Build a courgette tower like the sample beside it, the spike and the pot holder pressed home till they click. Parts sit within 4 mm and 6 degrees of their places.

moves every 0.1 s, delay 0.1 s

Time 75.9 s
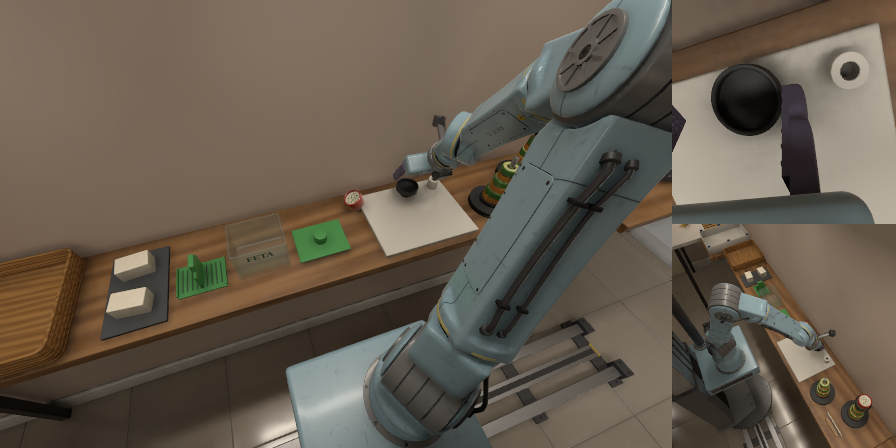C551 R555626394488585552597500524069e560525310

R498521501
R498522500
R498518500
R498512499
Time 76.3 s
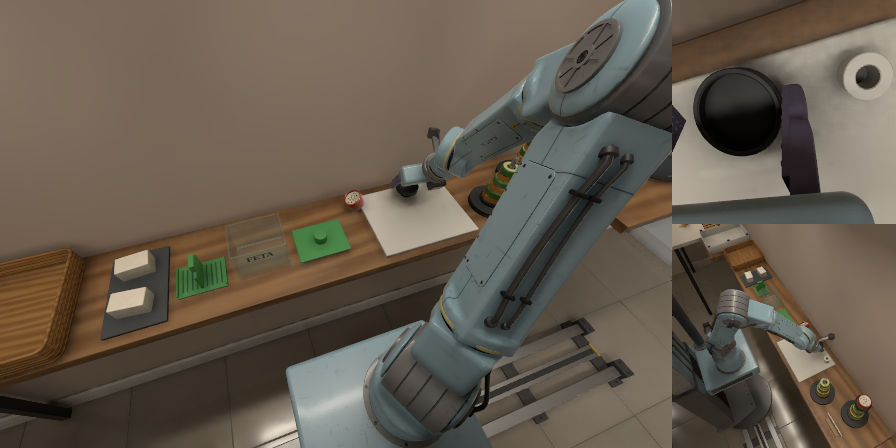C551 R554634394487585551597500524069e563528314

R499506499
hold
hold
R500500500500500500476
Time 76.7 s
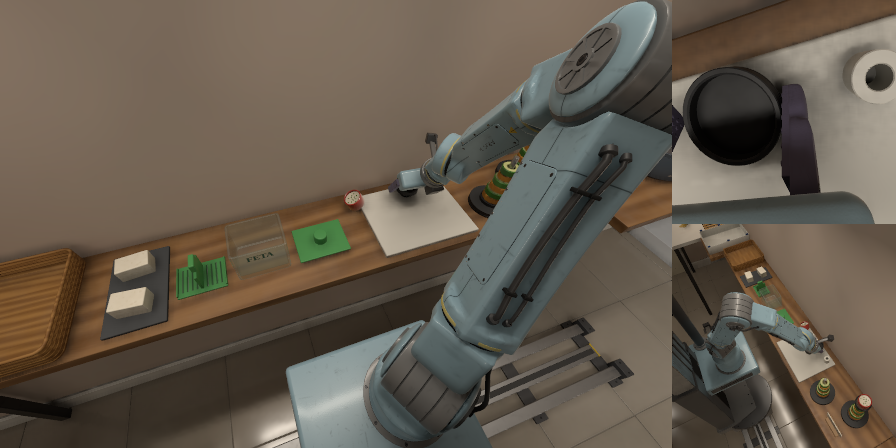C551 R554636394487585551597500524069e565530316

hold
hold
hold
hold
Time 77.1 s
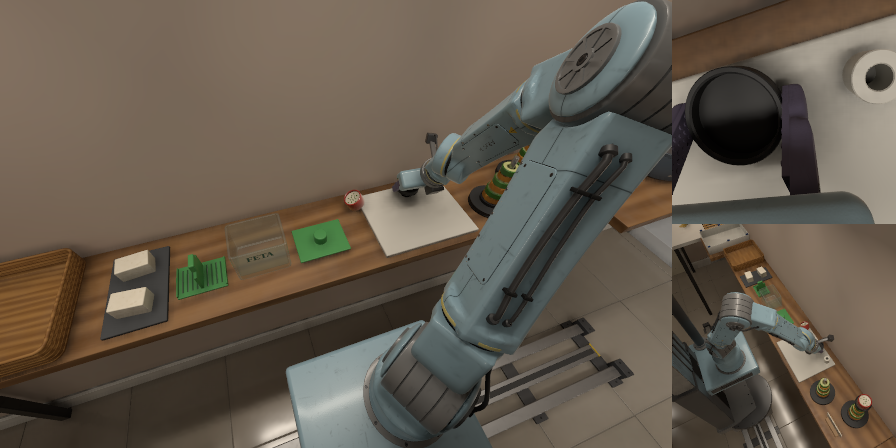C551 R554636394487585551597500524057e565530316

hold
hold
hold
R501490500
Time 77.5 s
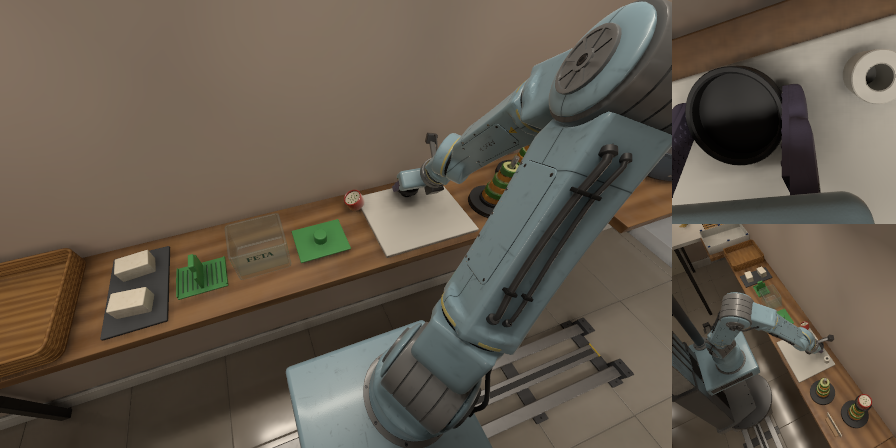C551 R554636394487585551597500524056e565530316

R503480500
R510472498
R520469496
R529467494e500491474
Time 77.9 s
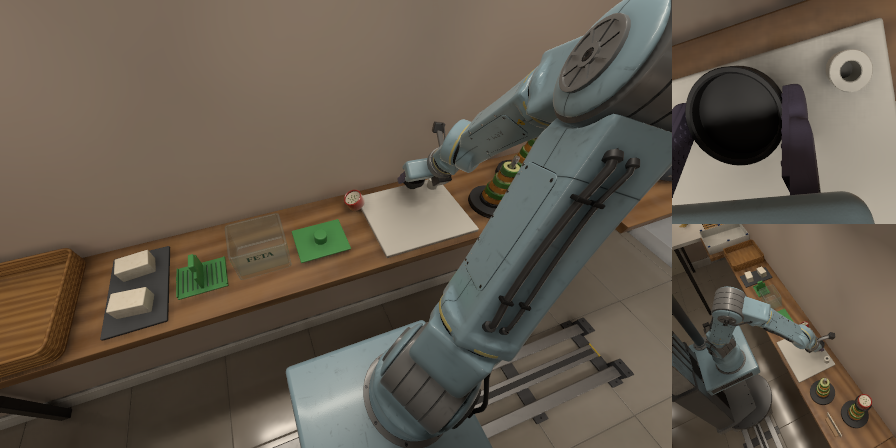C551 R559625393488585552597500524056e561525308

R534467493e503493475
R538468493
R538470493
R540470493
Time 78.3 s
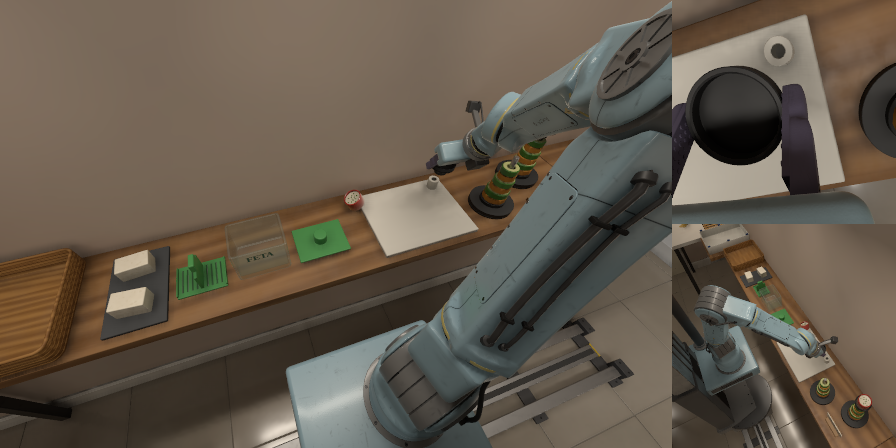C551 R575611390487585551597500524056e562523298

R540471493
R538474493
R536476493
R529481495
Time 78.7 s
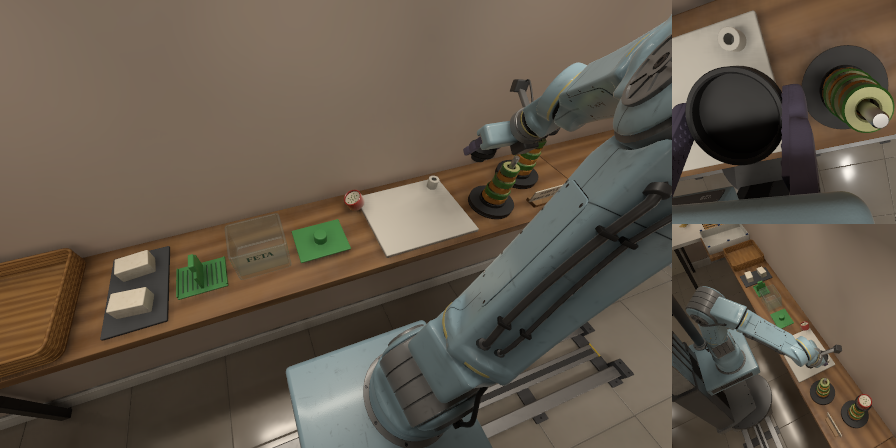C551 R592599387487585552597500524056e564522295

R518488497
R509494498
hold
hold
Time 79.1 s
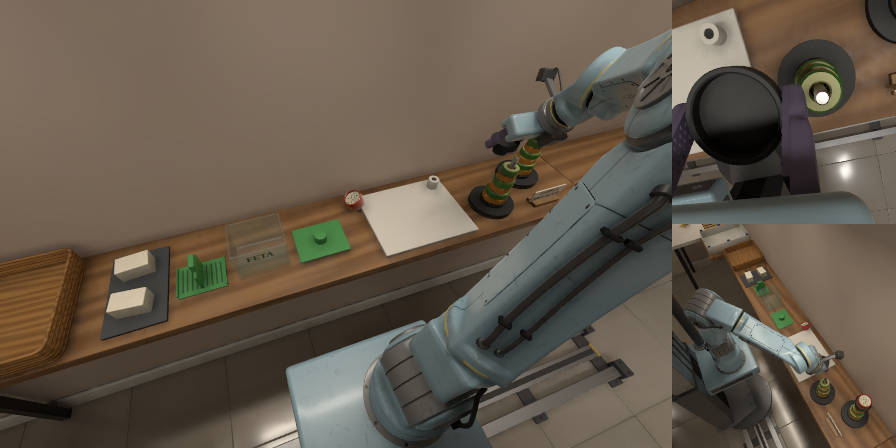C551 R597595386487585552597500524056e565522294

hold
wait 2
R511500502e511504500
R522500503
R528502503
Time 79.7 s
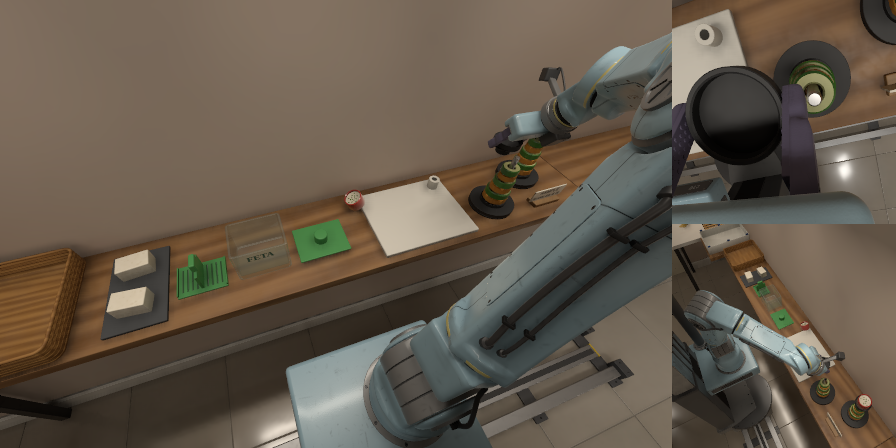C551 R600595386487585551597500524056e567523294

R526504503
R518507502
R509509501
R503509500
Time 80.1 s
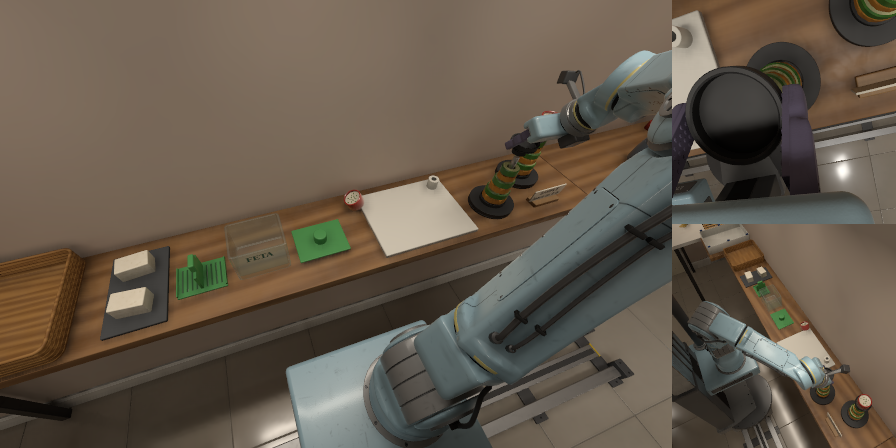C551 R609598388487585552597500524056e575527296

R501509500
R500508500
R499506500
R500504500
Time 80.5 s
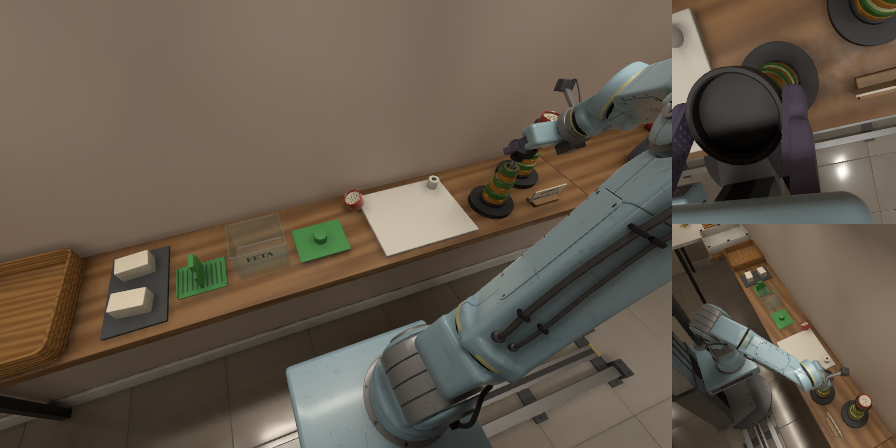C551 R610602387487585552597500524056e576528297

hold
hold
R500505500
R500509500
R500511500
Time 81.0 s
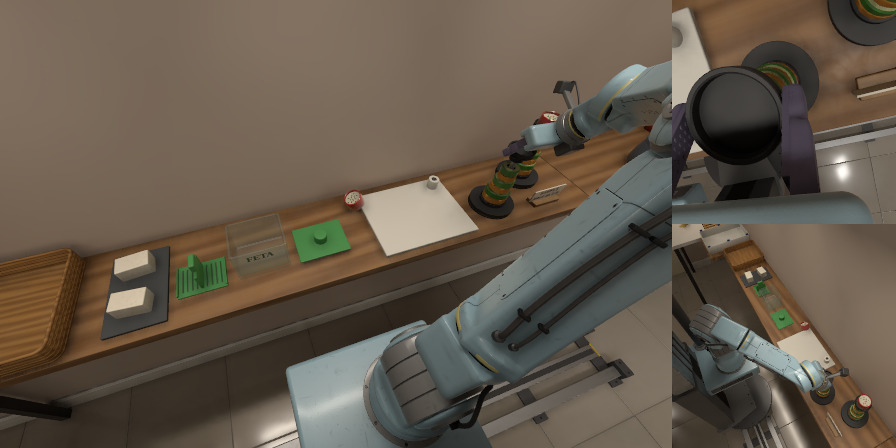C551 R610603387487585552597500524056e577528297

R500510500
R500512500
R500513501
R500511500
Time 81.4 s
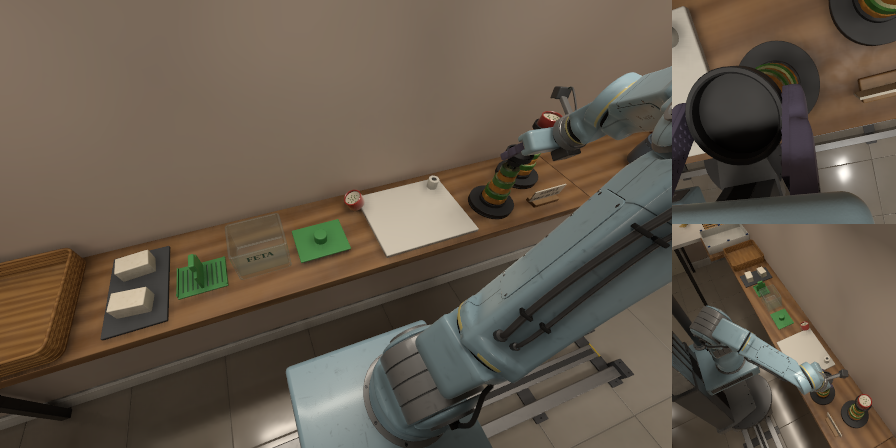C551 R610605388487584552597501524057e578528298

R500510500
R500507501
R500504501
hold
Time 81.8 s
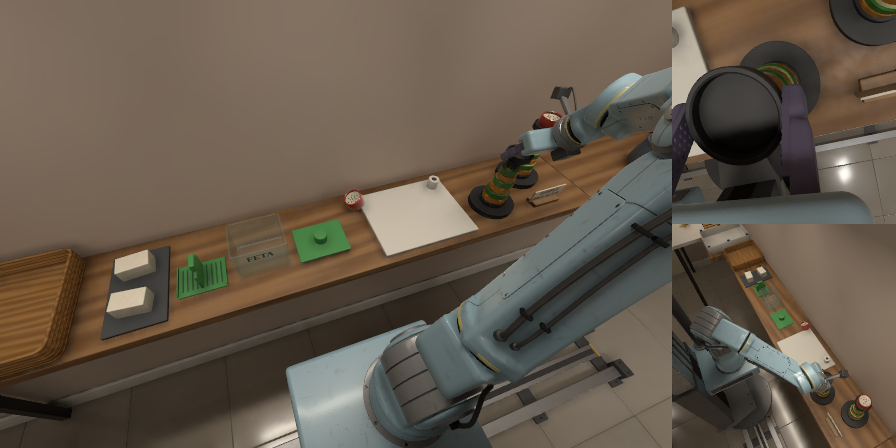C551 R610605388487584552597501524056e578528298

hold
R500502500
R500501500
R500500500
R500499500
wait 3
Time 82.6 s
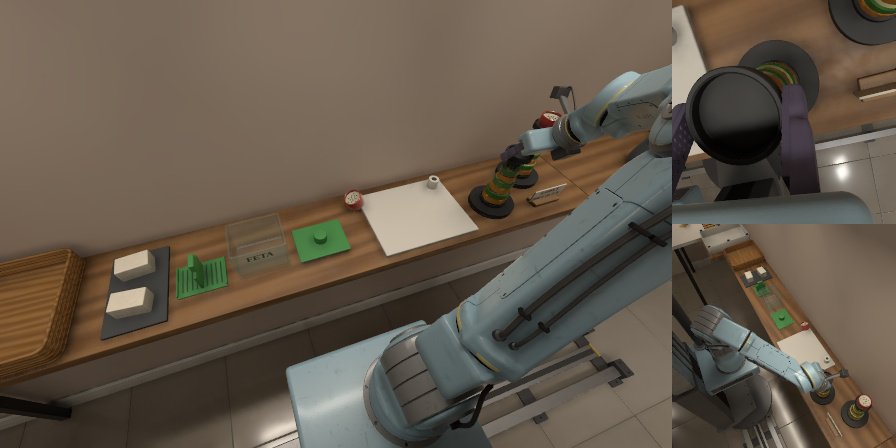C551 R609605387487585552597500524056e577528298

R500500500500500500512
hold
hold
hold
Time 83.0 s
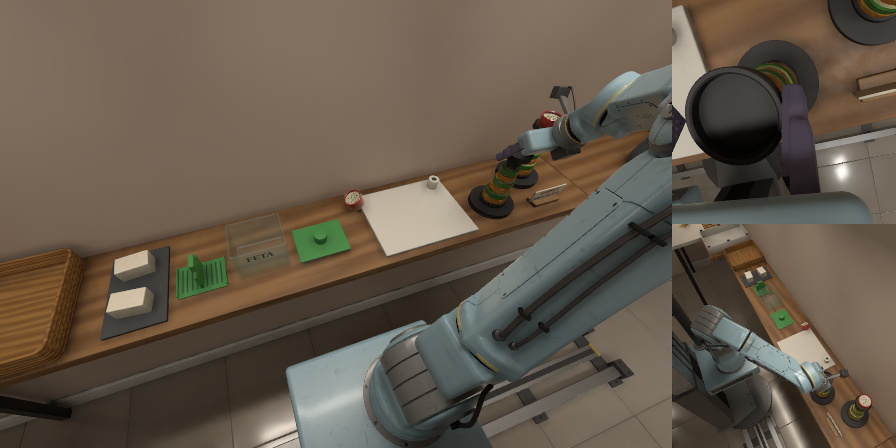C551 R610605387487585552597500524069e577528298

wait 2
R502492501e501500497
R503483501
R498480501
R488480501501499499500
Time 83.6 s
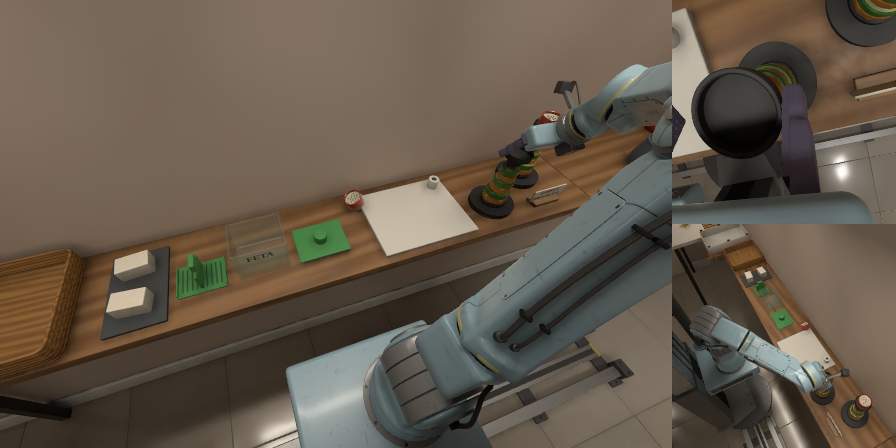C551 R610600388487585552597500524069e576527297

R475484501502498498500
R464489500502497497500
R455495500503495496500
R451500499504493495500
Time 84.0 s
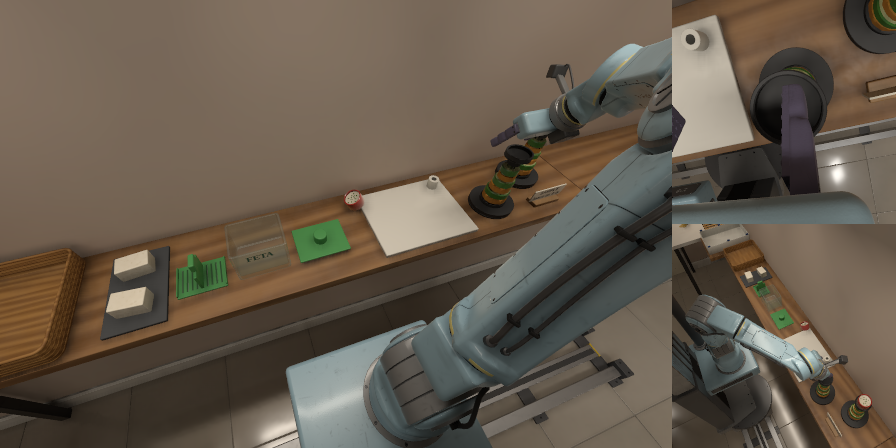C551 R598594388488584553596496527069e564522294

R450505498504493494500e473490489
R449508499505493494500
R451510498505492494500
R451512498504492494500
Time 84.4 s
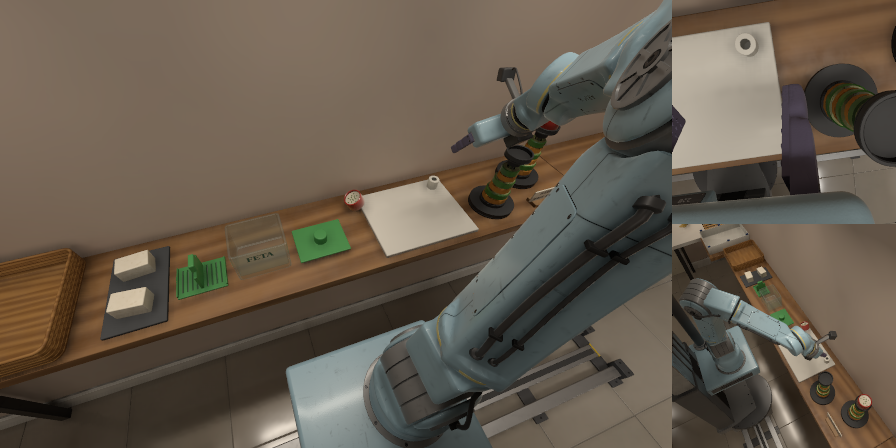C551 R576596388490581558592485537069e553519290

R451514499503492494500
R452515499503492494489
R452517498503492495500
R452518497503492495500
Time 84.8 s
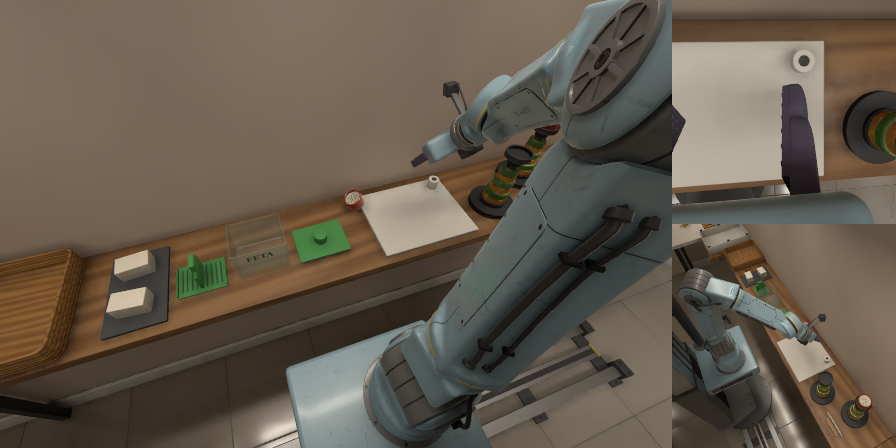C551 R557602387490579561586475546068e546517289

R454518498503493495500
R456518498502493494500
R464516499501494495500
R470513499501495497500
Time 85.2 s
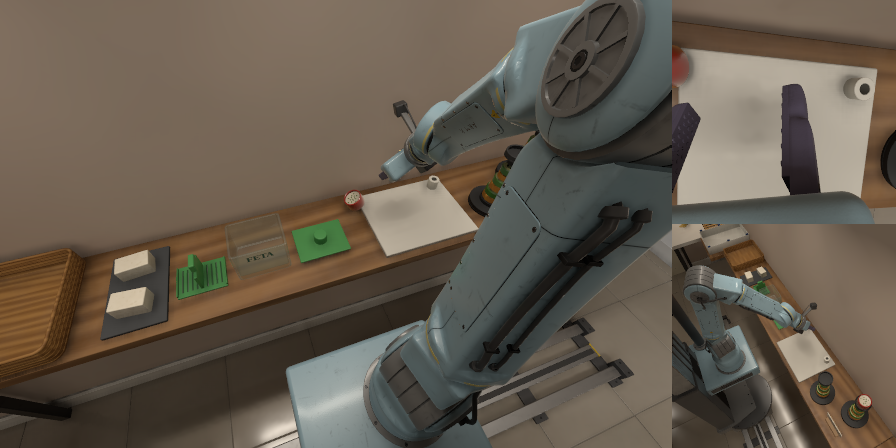C551 R535611386490577563576465554058e543518293

R475512499501496498500
R476512499501496498500
R471515499501497498500
R468517498501498498500
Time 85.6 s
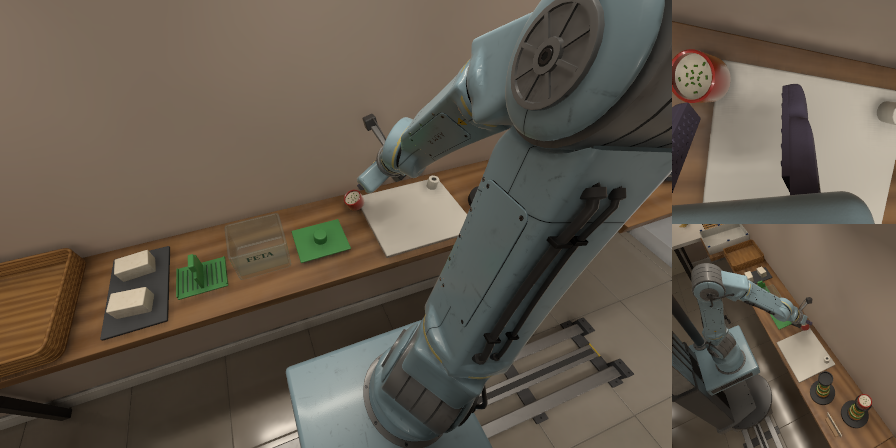C551 R523617385489576563572462558058e540519299

R470516498500498498500
R478514499
R487509499
R495503499
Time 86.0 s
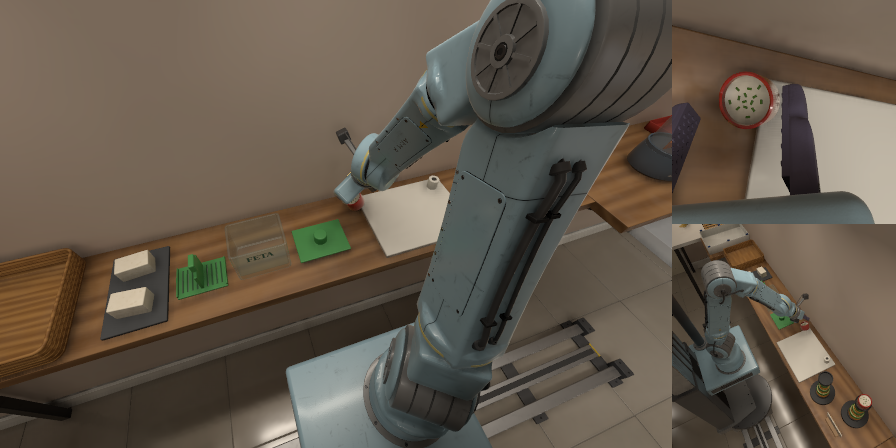C551 R512623385490577563570460560058e537520306

hold
hold
R501501501
R502506502
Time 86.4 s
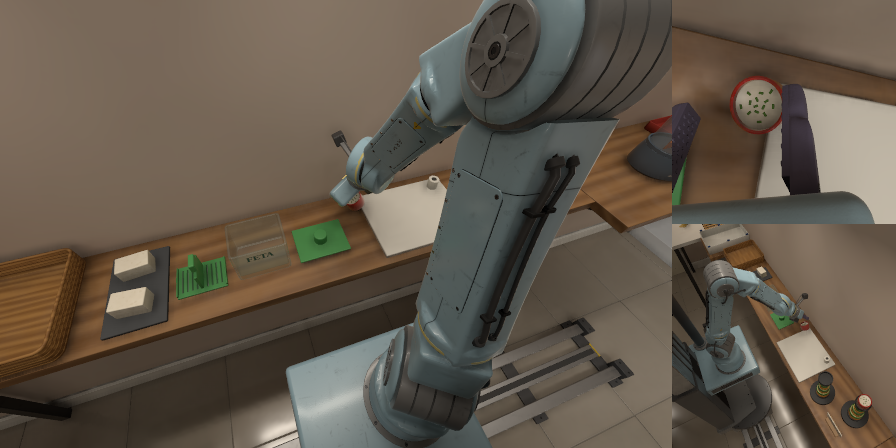C551 R511623385489577563570460560058e537520306

R504513503500500499500e513506517
R507519503e517509522
R508520502501500499500e516511523
R506517501e512509519
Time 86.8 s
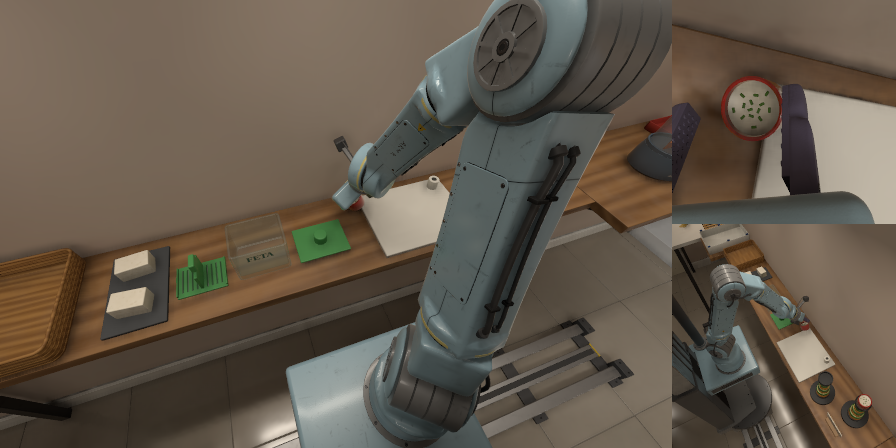C551 R513630386490577564569459560058e543524315

R504512500
R502506500
R500502500
hold
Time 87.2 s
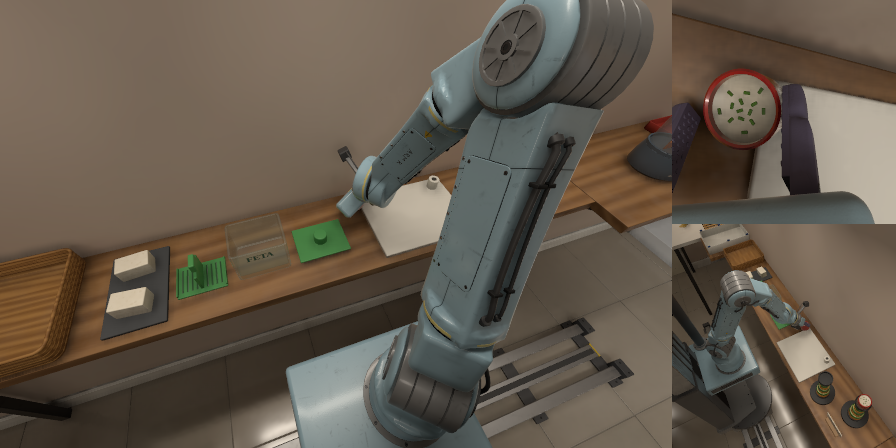C551 R515634386491576564569459559058e545526318

R500500500500500500486
hold
hold
hold
